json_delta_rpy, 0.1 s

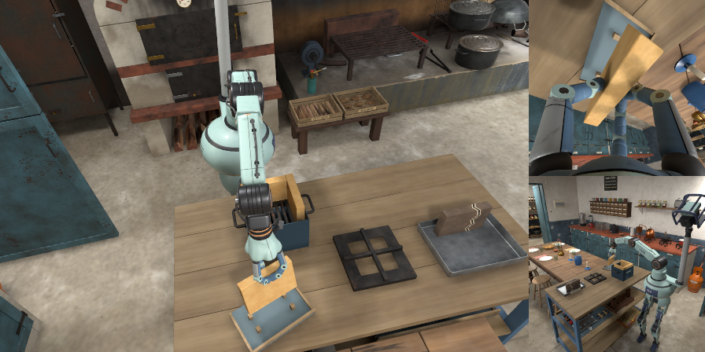R -64 -757 167, 0 -27 -96, 33 -91 26, 19, tips 0 -27 147, 6 11 140, -6 11 140. Base. Camera -92 -1233 1006, 7 72 -69, 98 -18 -8

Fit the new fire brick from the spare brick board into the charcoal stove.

{"arm": {"position": {"x": 7.0, "y": 16.6, "z": 14.8}, "rotation": {"roll": 1.0, "pitch": 0.3, "yaw": -1.5}, "grip": 0.03}}
